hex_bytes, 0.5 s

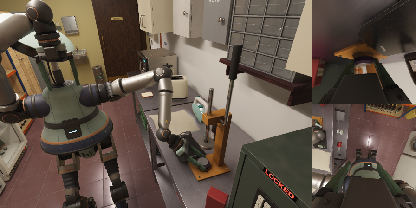R -345 216 581, 0 100 0, -94 0 -35, 80. L 180 634 578, 77 61 -19, 23 1 97, 57. Camera 668, -3 48 88, 100 6 0

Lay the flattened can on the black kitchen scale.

80080080080080080000088B9EF65754E7FB6035B9
